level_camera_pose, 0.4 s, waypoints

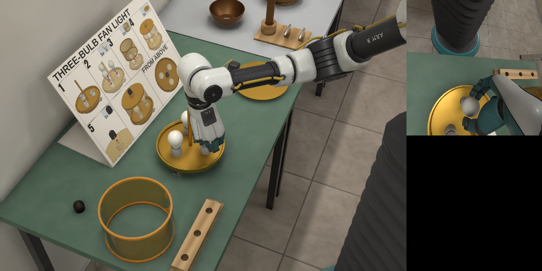R -2 1011 907, -20 88 43, 47 47 -75, 44, tips 16 17 125, 24 76 126, 6 76 125, -10 41 61, -21 39 55. Base. Camera 1115, -1 75 66, 100 1 0
R499753477480588543547547425044t500500500i500500500m500500500r500500500l500500500 B500500500

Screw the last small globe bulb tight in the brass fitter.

R500753478455588514587547482043i500499500r500500503l500500503
